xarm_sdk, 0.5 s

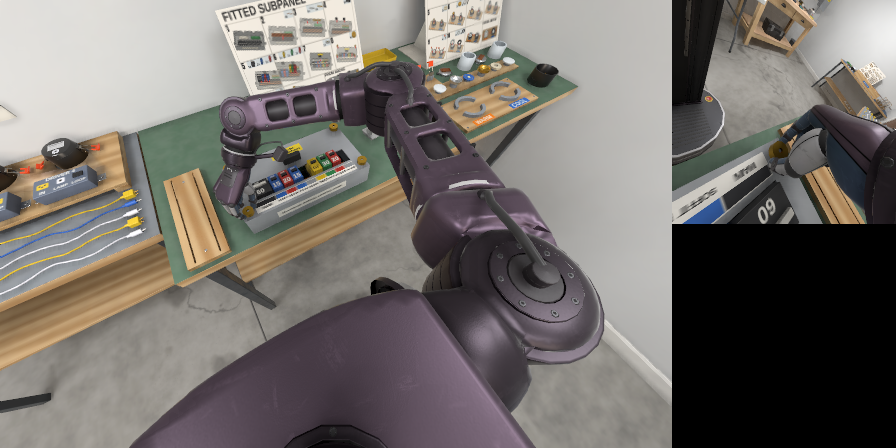R 444 8 929, -1 0 -100, -50 87 0, 11, tips 12 22 105, 13 56 106, 6 37 62, -8 34 55, -18 32 50. Base. Camera 107 -34 1372, 41 -23 -88, -50 -87 0
arm.set_servo_cartesian([443.5, 8.3, 929.0, 179.8, -0.5, -150.3])
arm.set_gripper_position(119)
arm.move_thumb(12.4, 22.3, 105.0)
arm.move_index(12.6, 55.6, 106.4)
arm.move_middle(5.5, 36.9, 62.2)
arm.move_ring(-8.4, 33.8, 55.2)
arm.move_little(-18.0, 32.4, 50.2)
base.move(0.0, 0.0, 0.0)

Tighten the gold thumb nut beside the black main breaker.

arm.set_servo_cartesian([443.8, 8.3, 928.6, 179.8, -0.6, -150.3])
arm.set_gripper_position(0)
arm.move_thumb(17.6, 58.9, 86.9)
arm.move_index(19.6, 20.1, 86.8)
arm.move_middle(5.6, 37.0, 56.7)
arm.move_ring(-8.4, 33.8, 52.0)
arm.move_little(-17.0, 33.0, 46.8)
